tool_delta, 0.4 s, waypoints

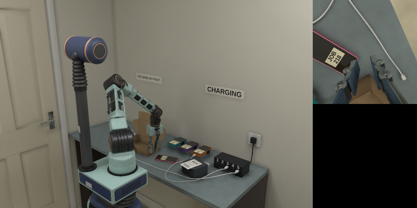R -31 838 1737, -7 99 12, -87 0 -50, 26. Base. Camera 938, 0 29 96, 100 1 0

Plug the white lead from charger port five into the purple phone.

R380597531494499465500 B500500500
